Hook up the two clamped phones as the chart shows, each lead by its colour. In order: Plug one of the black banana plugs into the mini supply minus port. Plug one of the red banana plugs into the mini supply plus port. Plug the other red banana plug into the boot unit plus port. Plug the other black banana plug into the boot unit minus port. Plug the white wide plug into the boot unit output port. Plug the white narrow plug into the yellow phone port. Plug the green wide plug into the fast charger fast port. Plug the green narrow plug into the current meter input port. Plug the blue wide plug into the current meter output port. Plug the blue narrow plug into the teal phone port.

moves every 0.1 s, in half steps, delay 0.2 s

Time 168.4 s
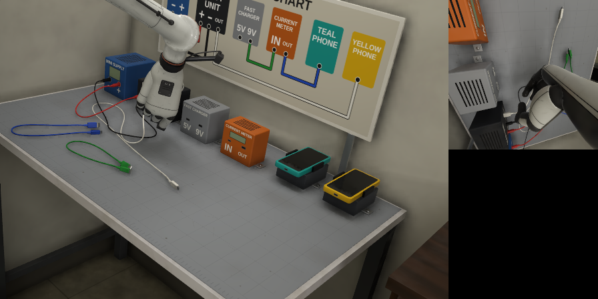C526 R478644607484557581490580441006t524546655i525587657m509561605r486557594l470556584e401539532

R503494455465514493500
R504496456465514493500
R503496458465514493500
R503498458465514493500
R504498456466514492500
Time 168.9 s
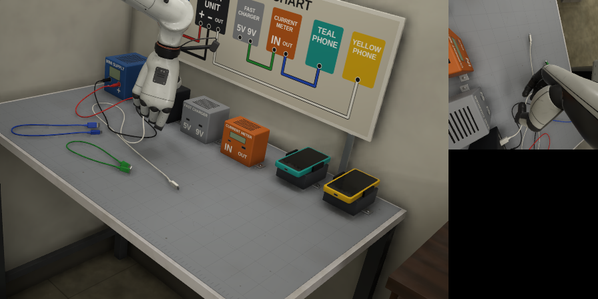C526 R480644593500582557483556419006t524546655i525587657m509561605r486557594l470556584e396537535

R504500456467514493500
R504500456466516494500
R504500456465516493500
R504500456465514493500
R504500456465514493500
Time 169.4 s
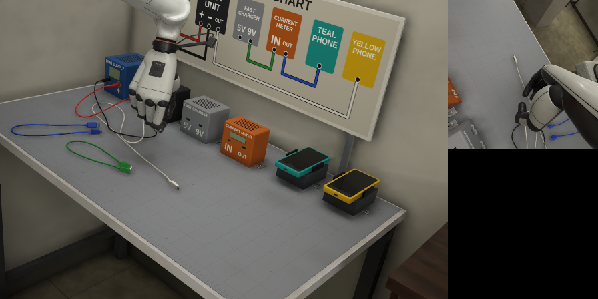C526 R482644581510594531475533409006t524546655i525587657m509561605r486557594l470556584e397539538

R504502456465516493500
R504504456465516493500
R504508456465514493500
R504514456465514493500
R506520455466516492500
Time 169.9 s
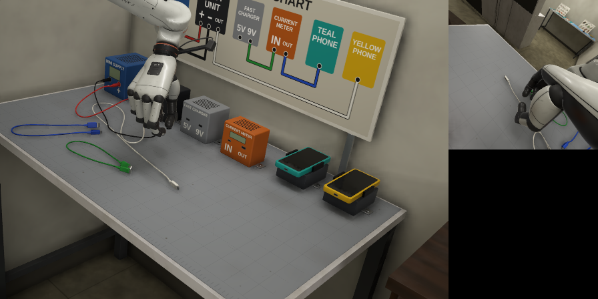C526 R483645567518598498463505407006t524546655i525587657m509561605r486557594l470556584e401545544

R506526455466516492500
R506530455465514493500
R506536455465514493500
R504540456466514492500
R504540459469514492500
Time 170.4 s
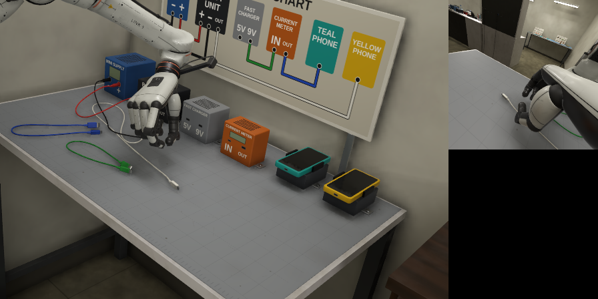C526 R485650554521592466451480415006t524546655i525587657m509561605r486557594l470556584e408557550

R503532469476510493500
R501522479484506496500
R499510487
hold
hold
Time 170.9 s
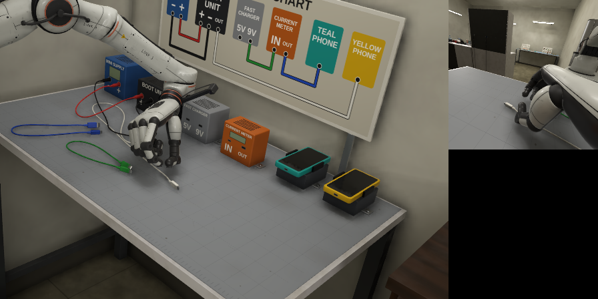C526 R486659543521579442441463428006t524546655i525587657m509561605r486557594l470556584e415572554

hold
hold
R513508496500504500500
R525516494500508500500
R524520493499508501500
R517518494500506500500
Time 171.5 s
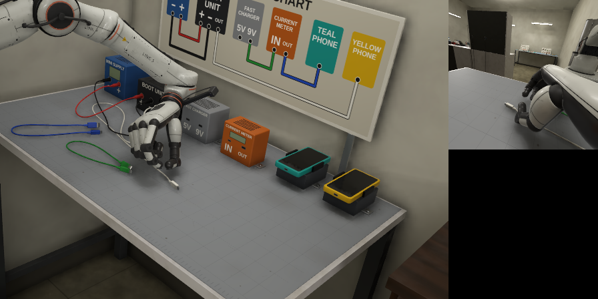C526 R488660543520579442439463430006t524546655i525587657m509561605r486557594l470556584e417577554

R510516493
R506514494
R500510497
R499510496
R500510494
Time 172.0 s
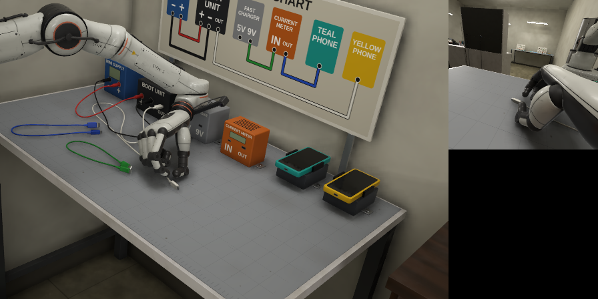C526 R491664542517579441437463432004t524548654i525587657m509561605r486557594l470556584e420583553

hold
Rt499495502
Rt499494503
Rt499493503
Rt499492503
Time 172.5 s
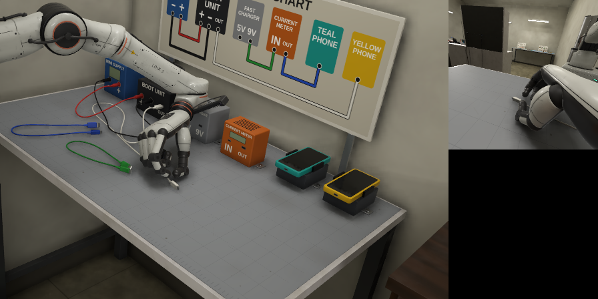C526 R492664542518580442437465431002t525551653i525587657m509561605r486557594l470556584e419583553

R496508493t499491502
hold
R497508494496502501500t499490502
R497508492501502496500t499490503
R496508493508504489500t499490503
R496508493513506487500t499490503
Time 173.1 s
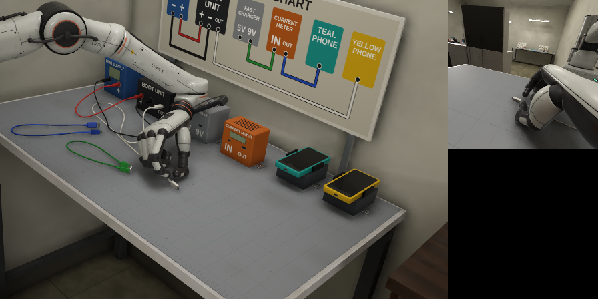C526 R492664542519580443436466431003t525549653i525587657m509561605r486557594l470556584e419581553

R496506496513506490500
R496504496510504493500t498495502
R496502496507502496500t498498501
R497502497t498499501
Rt498500500
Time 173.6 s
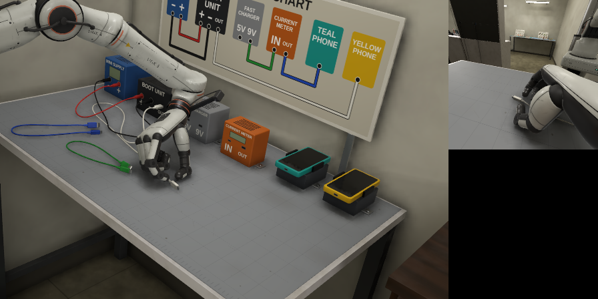C526 R492666542526583451431481430011t525542656i525587657m509561605r486557594l470556584e417572550

Rt498501500
Rt498502500
Rt498503500
Rt498503500
Rt498503500
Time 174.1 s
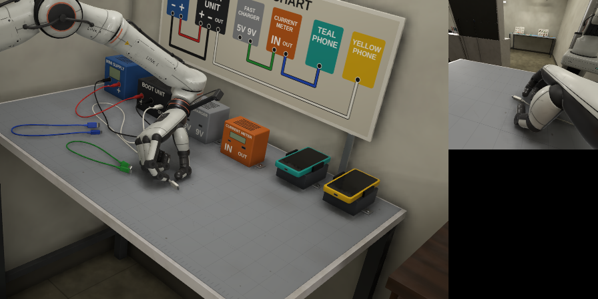C526 R492666542526583452431481430009t524543656i525587657m509561605r486557594l470556584e417572550

Rt499503499
Ri500497500
Rt500505499i500495500
R496500499i500495500
Ri501495500
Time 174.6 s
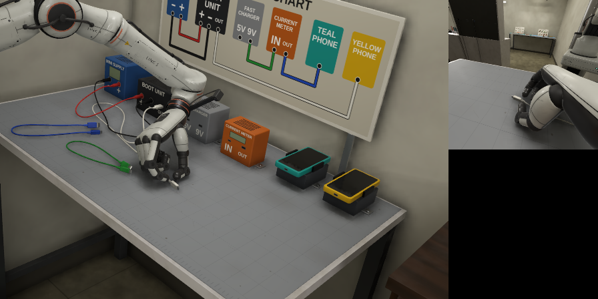C526 R492666542526583451431481430005t524547655i525585657m509561605r486557594l470556584e417572550

R497502497t500503500i501494500
Rt500503500i501494499
Rt500504500i500494500
Rt500504500i500496500
R499502499t499504500
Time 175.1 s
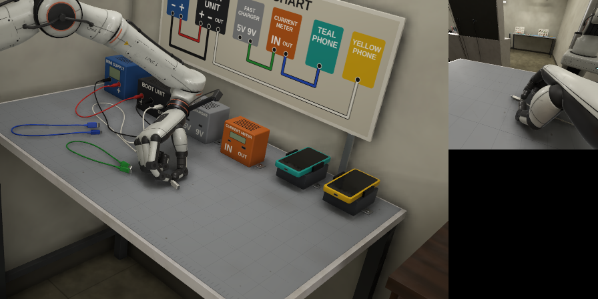C526 R491666542526583452431481430000t525552655i526577657m509561605r486557594l470556584e417572550

Rt500505500i501495499
R497500497t500501499i501497498
R499496496t500505497i501493496m500500498r500501497l500500498
R500490497t500508495i501490494m500500495r500500496l501500496
R499474499t500507497i501492496r500500496l501501496
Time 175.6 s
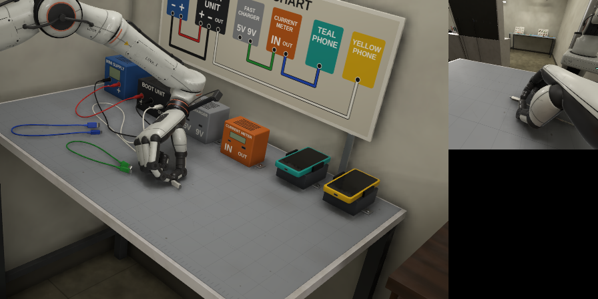C526 R491666542526583451431481430000t525554655i527575658m509561605r486557594l470556584e417572550

R499460499t500505498i501494497m500500495r500500496l501501496
R499458499m500500496r500500496l501501497
R499462499t500506497i501493496m500500496r500501496l500501497
R500476497t500505497i501494496m500500496r500501496l500501497
Ri501495497m500500496r500501496l500501497
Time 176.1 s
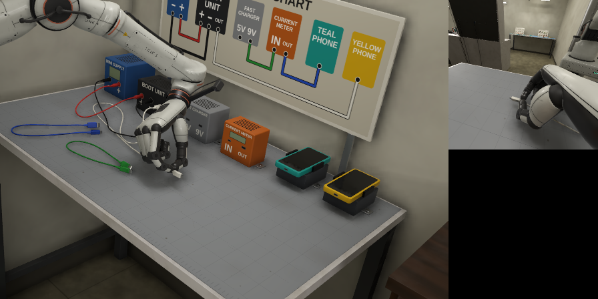C526 R491657542526584452431481430000t524554655i526574658m509562596r486557586l470557578e415567549

Rm500501496l500501497
Rt501505498r499502498
Rm500501499
hold
hold
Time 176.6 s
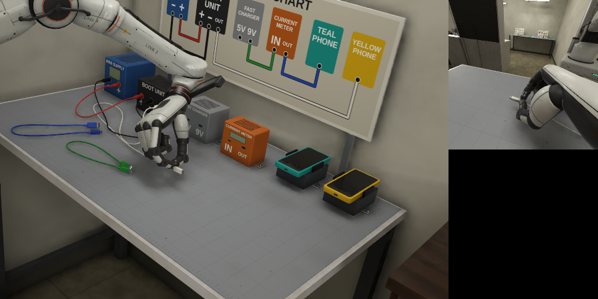C526 R491657542526583451431481430000t524554655i526574658m509563591r486559582l469559574e415567549

R493480510513494501500
R489464520525486506500
R487454524533482507500i501494497
R487460524533480507500t501506497i501494496m500501499r500501499
R489464523531482506500t501507497i501493496r500502498l500500499
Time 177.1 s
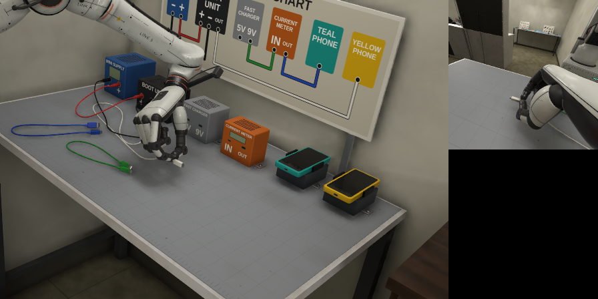C526 R490651546527590467438490422000t524554655i526574658m509563591r486559582l469559574e410556545

R487466521531482508500t501508496i502492495m500501498
R490470518531482508500t501509496i502491495l500501499
R492474520533482507500t501510495
R492478520533482507500
R490480518531482506500
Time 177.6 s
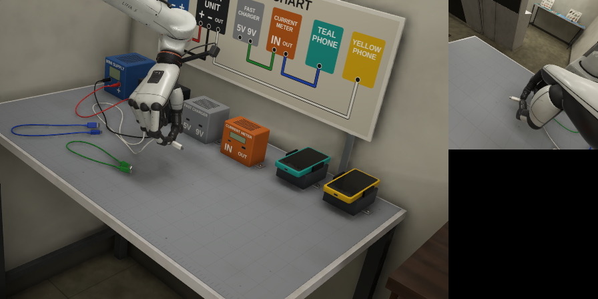C526 R487644554526597496451509413000t524554655i527574658m509564589r486561580l468559572e402543539

R492486517530482507500
R493490518531482508500
R493492518533482507500
R493494518533482507500
R494496517533480507500
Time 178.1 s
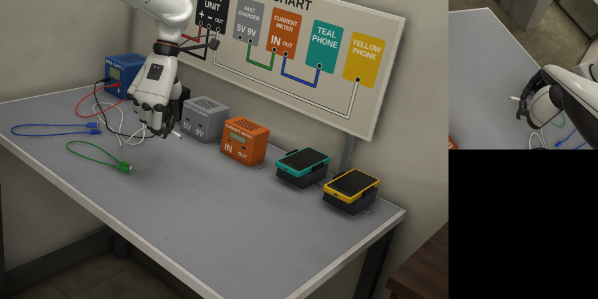C526 R485640561518594528465533412000t524554655i527574658m510564589r486561580l468560572e395534531

R494498517531480506500
R494500517531482506500
R496500518533482507500
R496502518533482507500
R496506518531482506500
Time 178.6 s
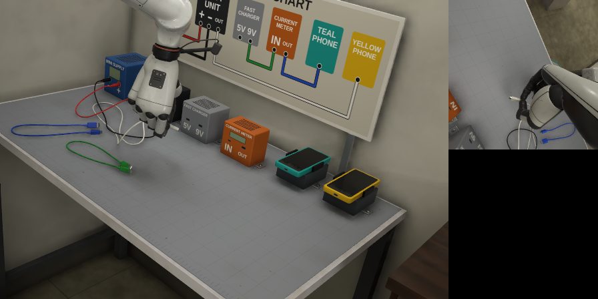C526 R483640569505582557478556420000t524554655i527574658m510564589r486561580l468560572e393531524

R496508518531482506500
R497508520533482507500
R499510521531482508500
R499512521530482507500
R499512521531482506500
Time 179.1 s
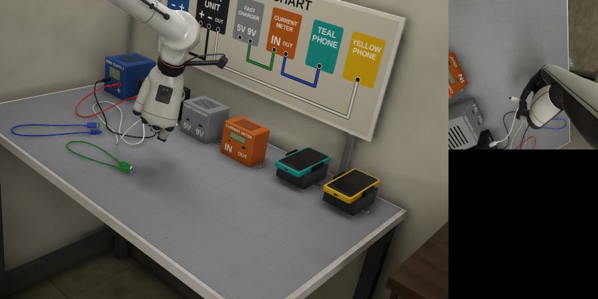C526 R482641577487560579487578439000t524554655i527574658m510564589r486561580l468560572e398534520

R497512523533482507500
R497514523533482507500
R499514524531482506500
R500512523528484506500
R499510518524488504500
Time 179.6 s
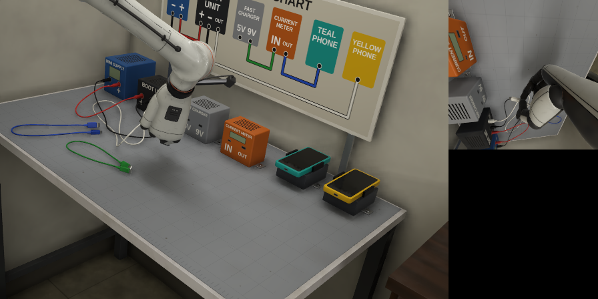C526 R481643584469534589492592462000t524554655i527574658m510564589r486561580l468560572e409542519

R497506514518492504500
R497504508511494503500
Rt501506497i501492495r500500499
Rt501504498i501494496
Rm500499501r500500501l501499501
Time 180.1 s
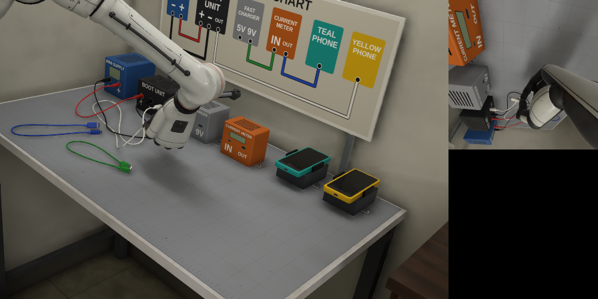C526 R481644588461521590491596474000t524554655i527574658m510564589r486561580l468560572e414548519

hold
Rm500499502r500499501
B502496500
B504489500
B507480500
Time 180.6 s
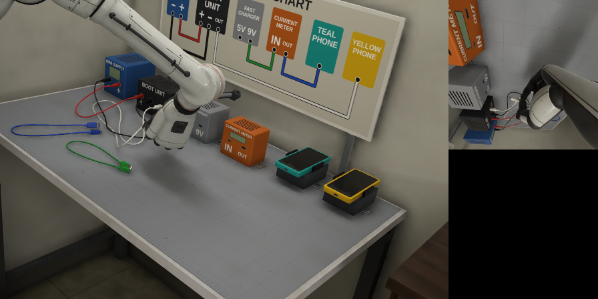C526 R481644587462521590491596474000t524554655i527574657m510563591r486560581l469559573e415548519

R500498497 B511472500
B514465500
B516458500
B518452500
R500498497503500500500 B521447500
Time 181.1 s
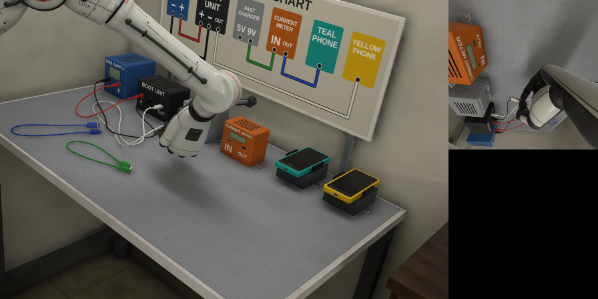C526 R494644576462521590491596474000t524554655i527574657m510563591r486560581l469559573e428548507

B522444500
B524440500
B525437499
B525435499
B525435500
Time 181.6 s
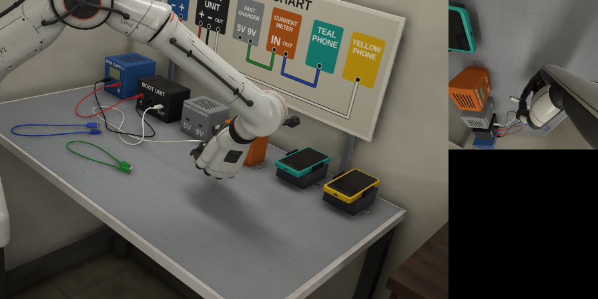C526 R520644553462520590491596475000t524554655i527574657m510563591r486560581l469559573e453548484

B525436500
B524438500
B523440500
B522444500
B520449499
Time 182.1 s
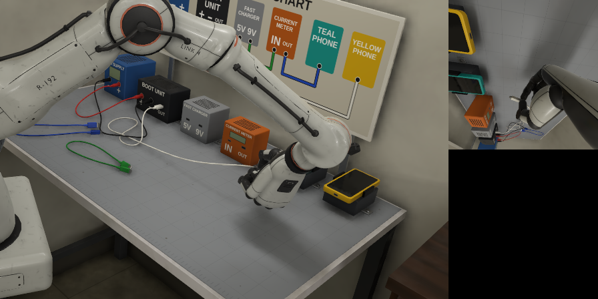C526 R548644527462520590491596475000t524554655i527574657m510563591r486560581l469559573e481548459

B518454500
B515460500
B513466500
B510474500
B507482500
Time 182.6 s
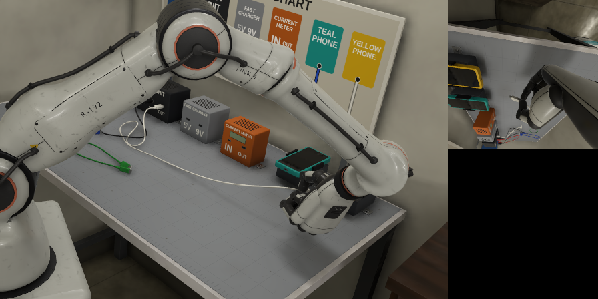C526 R567644510462520590491597475000t524554655i527574657m510563591r486560581l469559573e500548441

R496498501 B504490500
hold
hold
hold
hold
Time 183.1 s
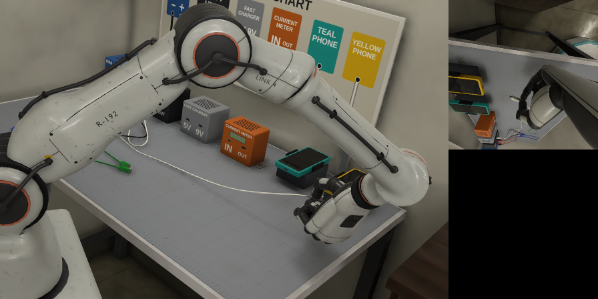C526 R571644506462520590491596475000t524554655i527574657m510563591r486560581l469559573e504548438

hold
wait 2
R507506513501498499500
R516514527503496497500
R520520534503494497500
R520518531503496497500t501506497
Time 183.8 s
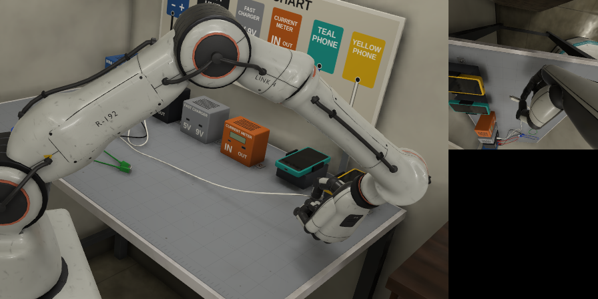C526 R572645508461519590492597476000t524554655i527574657m510563591r486560581l469559573e506551439

R520516531503496497500t501507497i501494497m500501499r499501499
R519516530503498497500t501508496i501493496
R517516528503498497500i501492495m500501499l500501499
R517514525t501509496i502491495m500500499
R514510520501500499500i502492495r500500499
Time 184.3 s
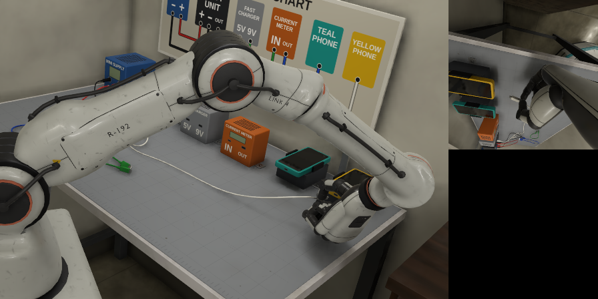C526 R577650517457518588495597477000t524554655i526574657m510564590r485561580l469559573e512561444

R511506514i502491495
R507502510t501510495
R504500504t501507497i501493496
R501500501t501508496i501492495
Rt501509496i501491495
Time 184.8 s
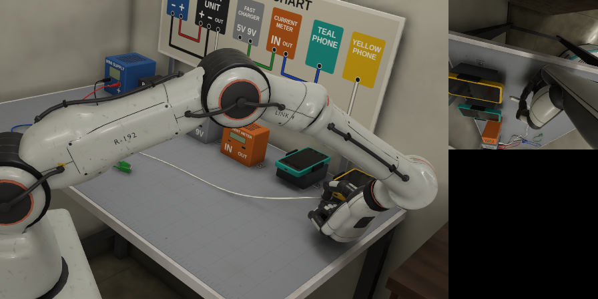C526 R581653522456518588496597478000t524554655i527574658m510564589r485561580l468560572e514566446

Rt501508496i502492495
Rt501509496i502491495
Rt501508496i501492495
Rt501509496i501491495
Rt501508496i502492495
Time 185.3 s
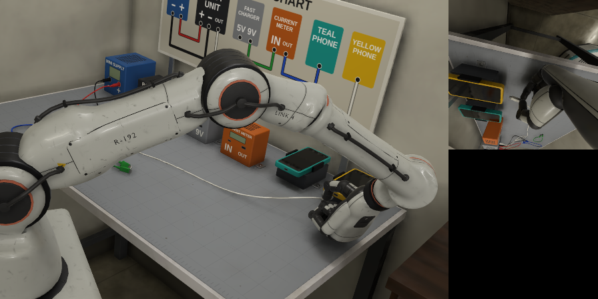C526 R581653522457518588496597478000t524554655i527574658m510564589r485561580l468560572e514566446

Rt501509496
R500498500t501510495i502491494
R504500504500496500500
R509500508499492501500
R510500510497490500500
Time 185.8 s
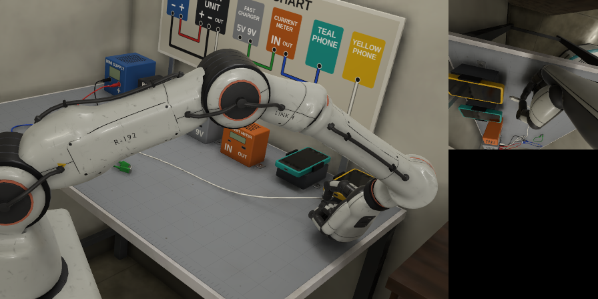C526 R582653522456519588496597478000t524554655i527574658m510564589r485561580l468560572e514566446

R510500507499492501500
R507500504500494500500
R504500504
R504498504
R504498504501500501500
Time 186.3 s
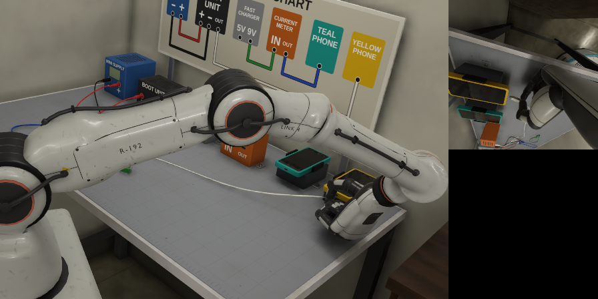C526 R584653524450521584498597475000t524554655i526574658m510564589r485561580l468560572e517574448

R503498503
R501500504
R501500504
R501500504
R501500504
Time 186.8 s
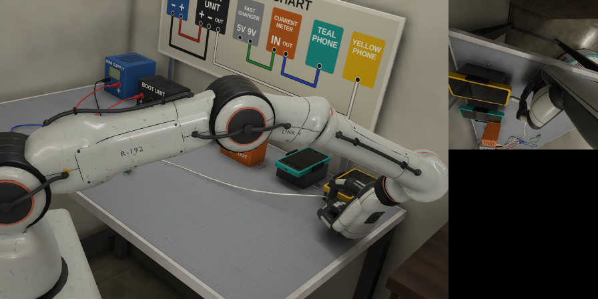C526 R585653525450520584497597475000t523554655i526574658m510564589r485561580l468560572e518577449

R501500504
hold
hold
hold
hold
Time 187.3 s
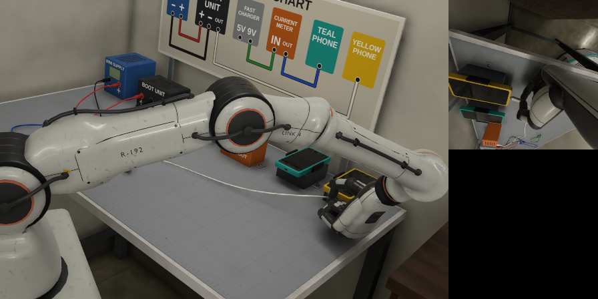C526 R585653525451520585497597475000t523555655i526574658m510564589r485561580l468560572e518578449

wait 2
Rt504513494i503486491m500500501l501499501
R501500504499498501500t504518491i504482488
R501502504496498504500i504481487l501500500
R500504506496498504500t505518491m500500499
R500504506496500504500
hold
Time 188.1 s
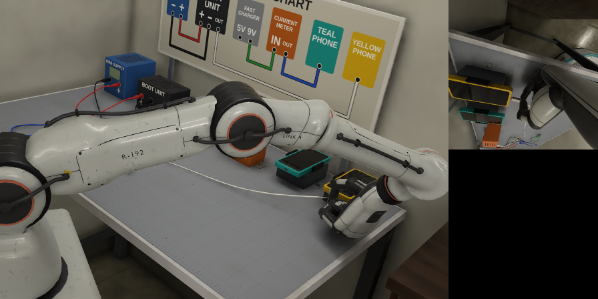C526 R585653525450522584495596472000t523555655i526575658m510564590r485561580l469559572e519580449

hold
R499502504500498503500
hold
hold
R499502507497500497500
